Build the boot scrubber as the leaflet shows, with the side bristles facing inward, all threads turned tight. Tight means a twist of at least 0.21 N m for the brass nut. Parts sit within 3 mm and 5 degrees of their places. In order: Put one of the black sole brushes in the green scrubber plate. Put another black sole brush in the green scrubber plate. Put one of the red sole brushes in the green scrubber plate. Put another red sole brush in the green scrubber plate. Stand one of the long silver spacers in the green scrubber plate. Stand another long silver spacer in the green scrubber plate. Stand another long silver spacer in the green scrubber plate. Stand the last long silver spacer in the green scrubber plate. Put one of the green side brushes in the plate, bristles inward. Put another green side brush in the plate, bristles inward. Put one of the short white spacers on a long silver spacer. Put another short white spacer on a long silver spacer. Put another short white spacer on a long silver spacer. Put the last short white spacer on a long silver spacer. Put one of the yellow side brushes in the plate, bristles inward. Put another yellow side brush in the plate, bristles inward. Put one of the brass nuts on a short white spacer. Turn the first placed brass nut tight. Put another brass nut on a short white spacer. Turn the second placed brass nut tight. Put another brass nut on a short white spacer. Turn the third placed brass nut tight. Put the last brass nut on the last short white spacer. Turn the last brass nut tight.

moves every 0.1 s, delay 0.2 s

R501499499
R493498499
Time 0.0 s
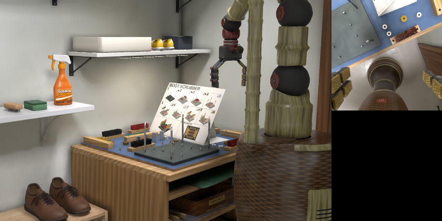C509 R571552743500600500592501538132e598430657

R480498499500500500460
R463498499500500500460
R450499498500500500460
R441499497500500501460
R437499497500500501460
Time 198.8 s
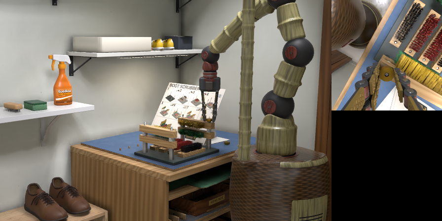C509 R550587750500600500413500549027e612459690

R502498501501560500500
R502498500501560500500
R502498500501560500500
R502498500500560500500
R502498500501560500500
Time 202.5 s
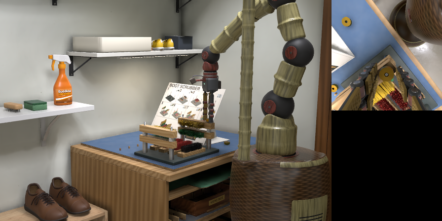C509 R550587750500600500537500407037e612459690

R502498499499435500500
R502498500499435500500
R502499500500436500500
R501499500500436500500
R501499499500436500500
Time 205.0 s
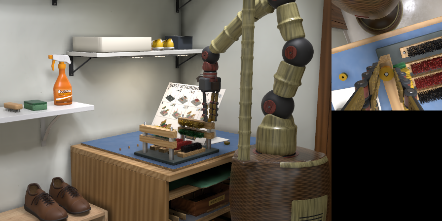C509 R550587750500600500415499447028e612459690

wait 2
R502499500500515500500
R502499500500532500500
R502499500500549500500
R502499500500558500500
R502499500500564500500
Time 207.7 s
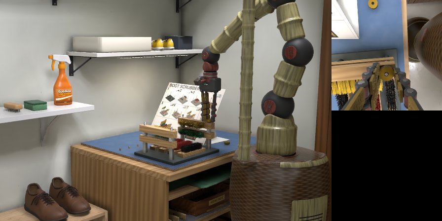C509 R550588750500600499540499408027e612459690

R502499500501562500510
R502499500500548499500
R502499500500532500500
R502499500500516500500
hold
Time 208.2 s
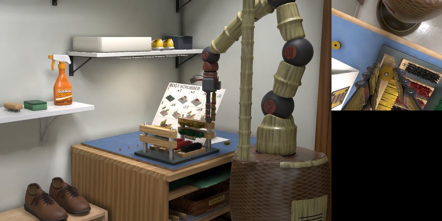C509 R550588750500600499456499410027e612459691

hold
hold
hold
hold
hold
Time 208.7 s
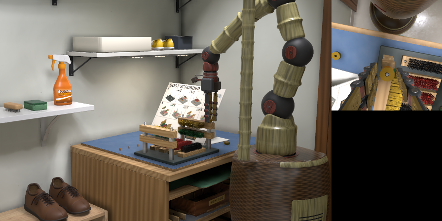C509 R550588750500600499448499414038e612459691

R502498499500485500500
R501498499500469500500
R501499500500452500500
R501499500500442500500
R502499500500437500500
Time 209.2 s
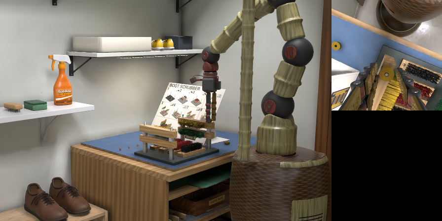C509 R550588750500600499483499401038e612459691

R502498499500436500500
R502498499500436500500
R501498499499435500500
R501499500499435500500
R501499500499435500500
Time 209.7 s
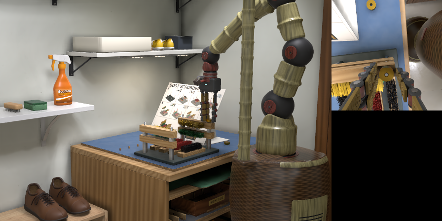C509 R550588750500600500581500441038e612459691

R502499500500436500500
R502498500500436500500
R502498499500436500500
R501498499499435500500
R501499500499435500500
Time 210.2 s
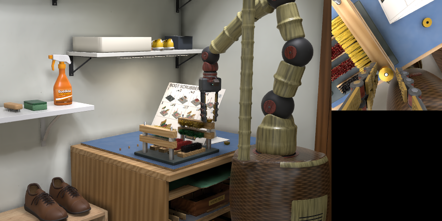C509 R550588750500600500588500547038e612459691

R501499500500436500500
R501499500500436501500
R501498499500435501500
R501498500500435500500
R501499499500436500500
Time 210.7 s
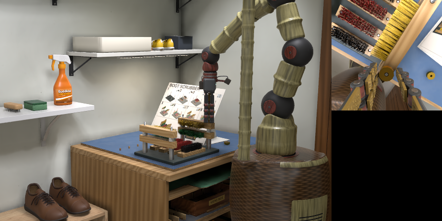C509 R550588750500600500484500599038e612459691

R501499499500436500500
R502499499500435500500
R502498500500435500500
R501498499500436500500
R501498499500436500500
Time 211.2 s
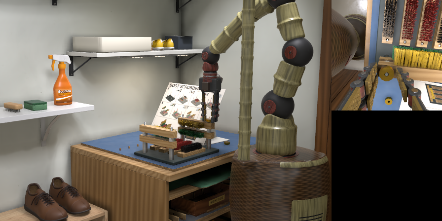C509 R550588750500600500408500539038e612459691

R501499499500438500482
R502499500500451500500
R502499500500468500500e499502500
R502498499500485500500
R501498499
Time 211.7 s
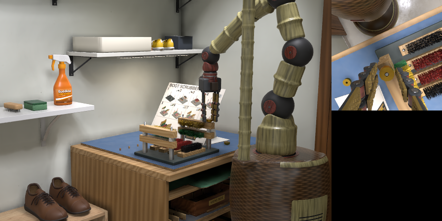C509 R550588750500600500413500452037e612459690

R501498499500499500500
hold
hold
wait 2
R502498500500515500500
R502498500500532500500
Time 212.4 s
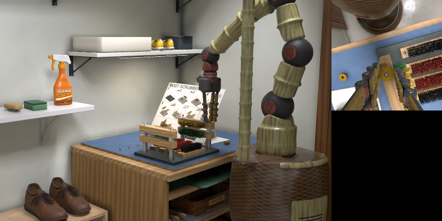C509 R550588750500600500415500447028e612459690

R502498500500549500500
R502498500500559500500
R502498500501564500500
R502498500501565500500
R502498500501565500500
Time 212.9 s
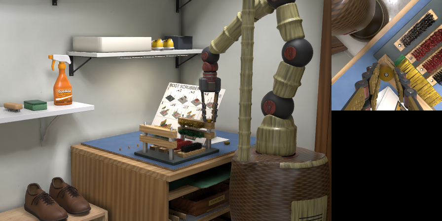C509 R550588750500600499401500514028e612459690

R502498500500566500500
R502498500500566500500
R503498500501566500500
R503498500501565500500
R502499499501565500500
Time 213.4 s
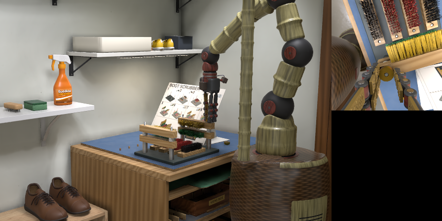C509 R550588750500600499470501595027e612459691

R502499499500565500500
R502499499500565500500
R502499499500565500500
R502499499500565500490
R502499499501565500500
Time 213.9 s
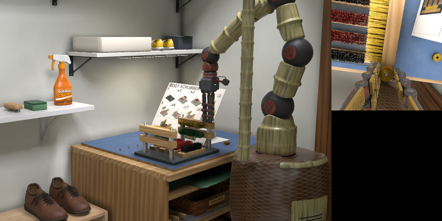C509 R550588750500600499580500560027e612459691

R502499499501565500500
R501499499500564500500
R501499499500564500500
R501499499500565500500
R501499499500565500500
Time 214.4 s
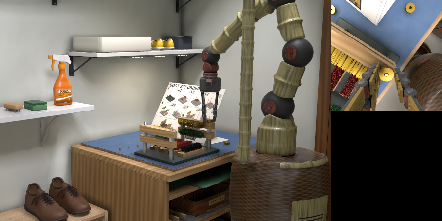C509 R550588750500600499593500464027e612459690

R501499500500565500500
R501499500500564500500
R501499500501564500500
R501499500501562500510
R501498500501549500500
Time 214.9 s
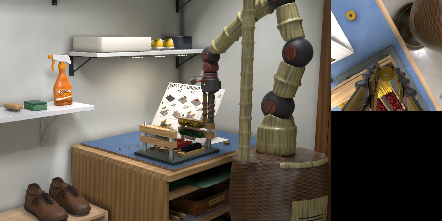C509 R550588750500600499497499400027e612459691

R501498500500532500500
R501498500500516500500
hold
R502499499
hold
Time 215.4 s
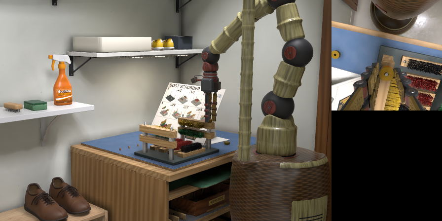C509 R550588750500600499448499415037e611459691

hold
hold
hold
R501498500500485500500
R501498500500468500500
R502499499500452500500
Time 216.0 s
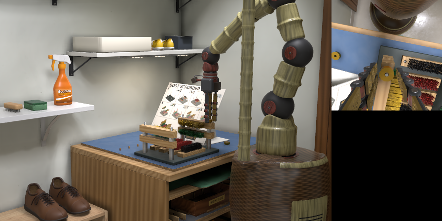C509 R550588750500600499454499411037e612459691

R502499499500443500500
R502499499500438500500
R501498500500436500500
R501498500499436500500
R501498500499436500500
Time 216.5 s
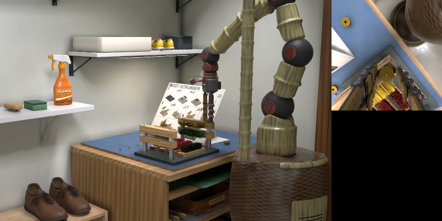C509 R550588750500600500537500407037e612459691

R502499500499436500500
R502499499500436500500
R502499499500436501500
R501498499500436501500
R501498500500436500500
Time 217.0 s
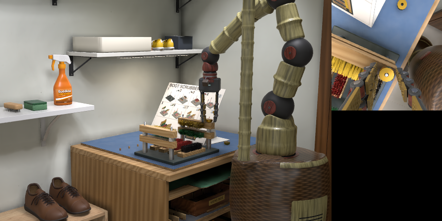C509 R550588750501600500600499492037e612459690

R501498500500436500500
R501499500500436500500
R502499500500436500500
R502499500500436500500
R501498499500438500482
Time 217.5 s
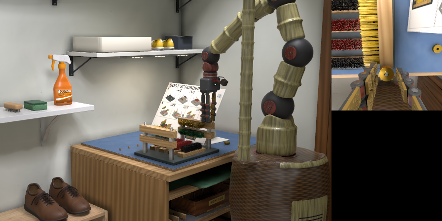C509 R550588750500600500551500586037e612459690

R501498499500452500500
R501498499500468500500
R501499500500485500500
hold
R502499500500499500500
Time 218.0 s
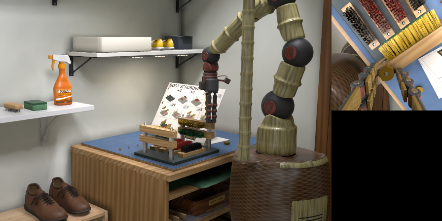C509 R550588750500600500471500596030e612459690

hold
hold
hold
hold
R502499499500514500500
R502499499500528500500
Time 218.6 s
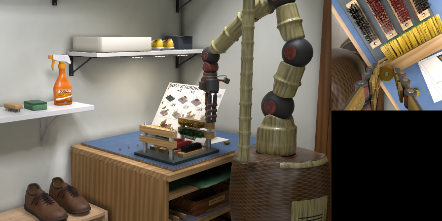C509 R550588750500600500470500595028e612459690

R502499499500542500500
R502499499500550500500
R502499499500555500500
R502499499500556500500
R502499500500556500500
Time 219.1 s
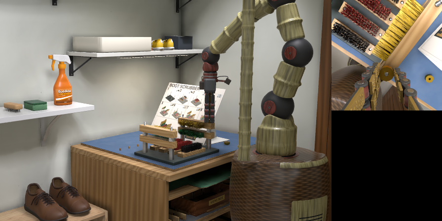C509 R550588750500600500530500595028e612459690

R501499500500556500500
R501499500500556500500
R501499500501555500500
R501499500501550500500
R501499500500543500500
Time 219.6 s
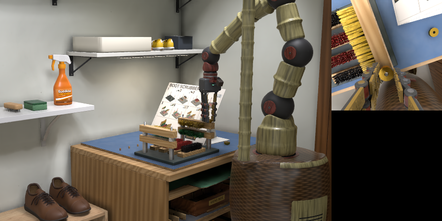C509 R550588750500600499596500529028e612459691

R501499500500535500500
R501499500500529500500
R501499500501525500500
R502499500501525500500
R502499500500525500500
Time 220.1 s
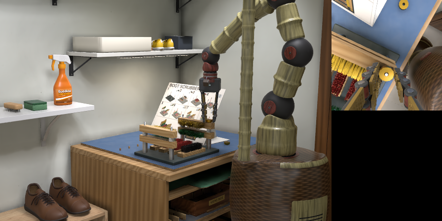C509 R550588750500600499593500464028e611459691

R502499500500525500500
R501499500500525500500
R501499500501525500500
R501499500501525500500
R501499500501525500500
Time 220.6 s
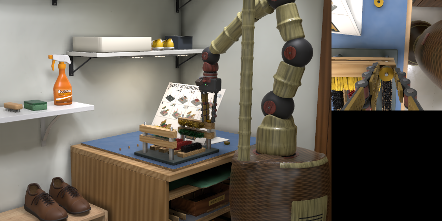C509 R550588750500600499569499428028e611459691

R501499500500525500500
R501499500500524500500
R501499500500519500500
R501499500501513500500
R502499500501509500500
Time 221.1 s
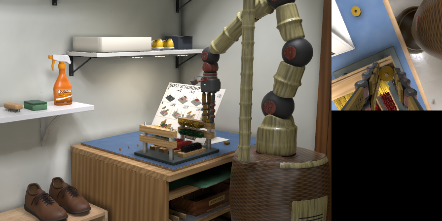C509 R550588750500600499534499406028e611459691

R502498500501508500500
R502498500500509500500
R502498500500509500500
R503498500500509500500
R503498500501508500500
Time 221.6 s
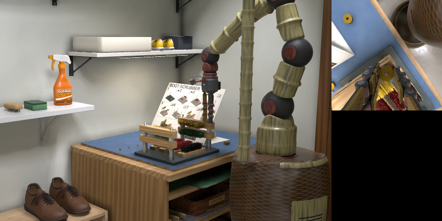C509 R550588750500600499518499402028e611459691

R503498500501508500500
R503499500500508500490
R503499500500509500500
R503499500500510499500
R503499499500515499500
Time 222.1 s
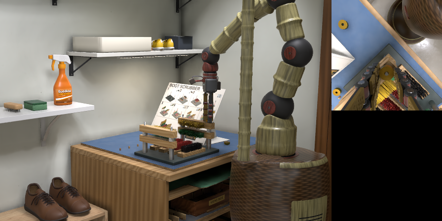C509 R549588750499600499504499400027e612459691

R501499499500500500500
hold
hold
hold
hold
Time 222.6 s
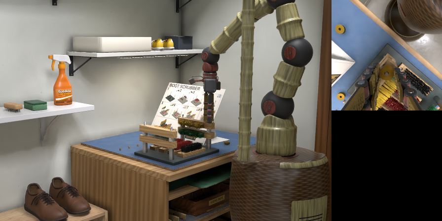C509 R549588750499600499498499400027e611459691

R502499500500500500500
R502499500500507500500
R502499500500515500500
R502499500500520500500
R502498499500520500510
R502498499500515500500
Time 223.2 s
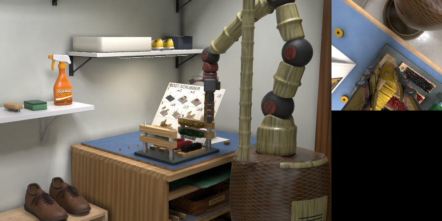C509 R549588750499600499480499402027e611459691

R502498499500510500500
hold
hold
hold
hold
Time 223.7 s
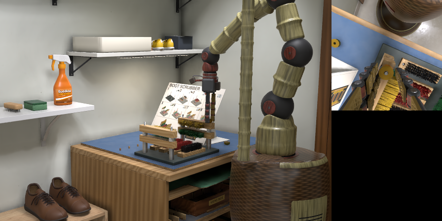C509 R549588750499600499468499405037e612459690

R500499500
hold
hold
hold
R500488501
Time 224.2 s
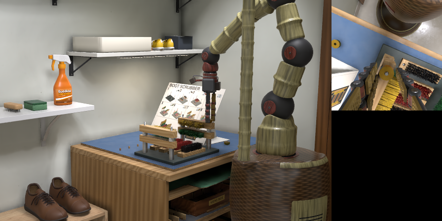C509 R549588750499600499468499405037e611459691

R495479505
R482477518499499501500
R470485529498499501510
R461491540498498502500
R458496543499498502500
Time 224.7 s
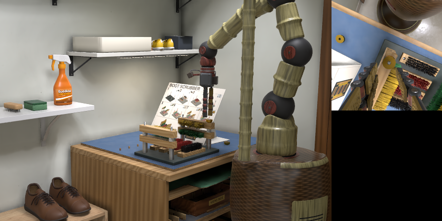C509 R543581756498600498469498405037e607459695

R459498543500498503500
R461500542500498503500
R462505542500497502500
R464512542501496502500
R471524540502495501500
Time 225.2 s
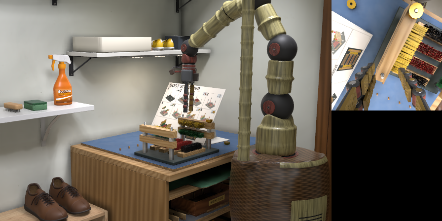C509 R522581778496600495473494404047e589463714

R481534536503493500500
R493542527503492499500
R501543518503492498500
R505539509503494498500
R505532505503495499500
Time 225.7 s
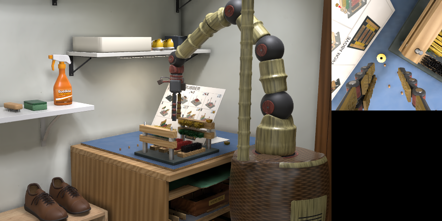C509 R513601796499600498486498401047e575474731

R504523501
R503515500
R502507499
hold
hold
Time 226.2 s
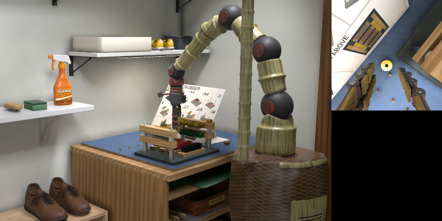C509 R514611796500600500489500401047e571478735

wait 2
R502508500
R502518500
R502525499
R501521500
R501516499
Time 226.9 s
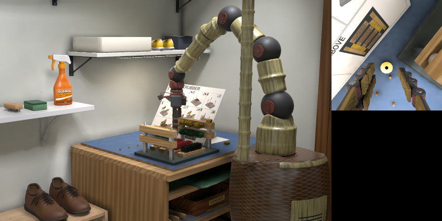C509 R514617797500600500489500401047e569481737

R502509499500500500472
R501504499
R501501500
hold
hold
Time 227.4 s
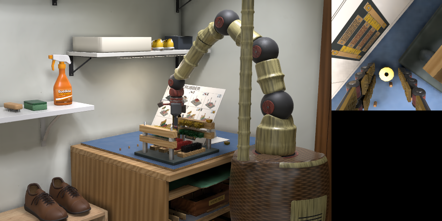C509 R514623797500600500489500401046e567483739

hold
hold
hold
hold
R501486499500499500500
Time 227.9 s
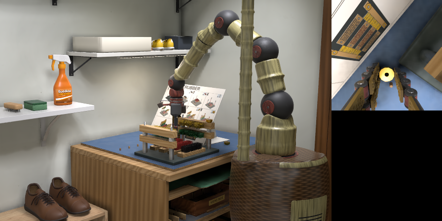C509 R514623797500600500489500401028e567483739

R499473497500496500500
R493467492500484500500
R487471485499472499500
R481477480499463499500
R479479479500460500500
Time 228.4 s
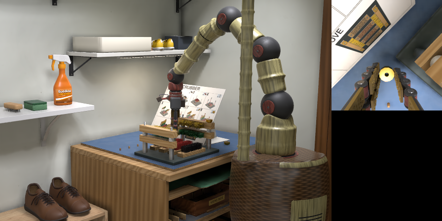C509 R510611793500600500515500401028e569479734

R481482476500459500500
R483482475499459500500
R484482474499459500500
R484482475499459501500
R485482475499458500500
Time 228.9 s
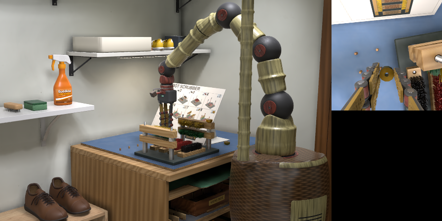C509 R500603781501600500577500436028e568475726

R485482474499458500500
R485482474500459500500
R485483474500459500500
R485483474499459500500
R484482475499458500500
